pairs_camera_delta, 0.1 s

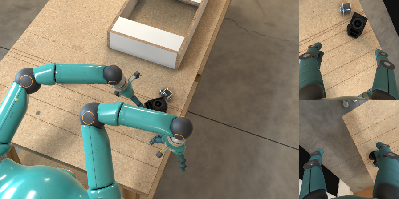R 68 199 1515, -14 46 87, -70 -67 25, 126, tips 0 -75 146, 12 74 147, -12 74 147. L -66 -3 1711, 29 37 88, 62 63 -47, 126, tips 0 75 145, 12 -74 147, -12 -74 147. Camera 1569, 7 -58 -81

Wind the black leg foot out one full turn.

R: position x=+0 y=+0 z=+1 rotation rx=-2.8 ry=+8.6 rz=+17.0 index index_x=+0 index_y=+0 index_z=+0 | L: position x=+31 y=+10 z=+23 rotation rx=+4.1 ry=+8.3 rz=+3.7
